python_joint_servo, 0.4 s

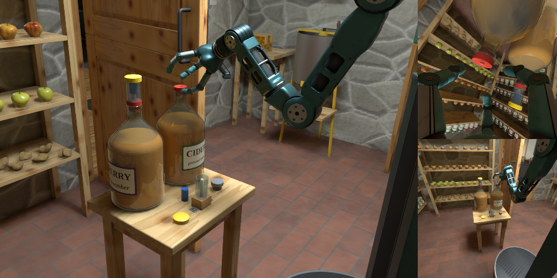R joints 20 19 119 -22 -81 -97, 586 -180 354, 79 4 -61, 0 100 5, 78, tips 0 -54 152, 38 22 153, -38 22 153. Torso joints 627. Base. Camera 298 989 656, 15 -91 -39, -98 -17 3
arm.servo_j([0.350, 0.323, 2.079, -0.382, -1.410, -1.693])
arm.gripper.move(0.078)
arm.move_thumb(0.000, -0.054, 0.152)
arm.move_index(0.038, 0.022, 0.153)
arm.move_middle(-0.038, 0.022, 0.153)
torso.move(0.627)
base.move(0.000, 0.000, 0.000)

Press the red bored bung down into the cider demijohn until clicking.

arm.servo_j([0.352, 0.464, 2.008, -0.349, -1.562, -2.001])
arm.gripper.move(0.060)
arm.move_thumb(0.000, -0.038, 0.153)
arm.move_index(0.033, 0.019, 0.153)
arm.move_middle(-0.032, 0.019, 0.153)
